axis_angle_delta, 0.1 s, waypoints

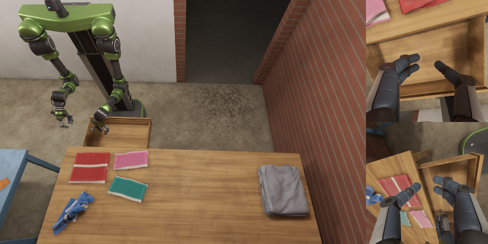R 478 -160 974, 21 0 -98, -96 21 -21, 24, tips 0 -21 145, 12 20 146, -12 20 147. L 502 75 883, 25 2 -97, -35 -93 -11, 29, tips 0 24 145, 12 -23 147, -12 -23 147. Base. Camera 1156 685 2293, -46 2 -89, 3 100 0

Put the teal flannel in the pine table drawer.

right position: 0.0 0.0 0.0; rotation: -0.62 0.30 0.72 0.5; gripper: 2.4; thumb: 0.0 0.0 0.0; index: 0.0 0.0 0.0; middle: 0.0 0.0 0.0
left position: 2.0 -0.5 0.0; rotation: -0.42 0.51 0.75 4.7; gripper: 3.0; thumb: 0.0 0.1 0.0; index: 0.0 0.0 0.0; middle: 0.0 0.0 0.0
base: 0.0 0.0 0.0
